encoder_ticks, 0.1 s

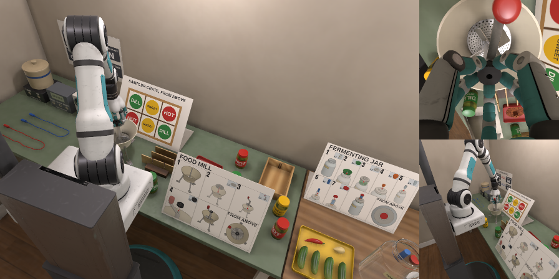R joints -31 33 111 0 36 100, 485 254 994, 0 0 -100, 36 -93 0, 27, tips 0 -20 147, 20 -6 146, 12 18 146, -13 18 146, -20 -7 146. Torso joints 806. Base. Camera -347 -399 1924, 69 16 -71, 32 -94 10
1698,2420,3311,2047,2462,3182,27,0,-20,147,20,-6,146,12,18,146,-13,18,146,-20,-7,146,806,0,0,2048

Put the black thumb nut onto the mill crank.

1700,2420,3313,2053,2456,3477,12,0,-7,140,4,-2,137,2,5,138,-3,4,138,-5,-2,138,806,0,0,2048
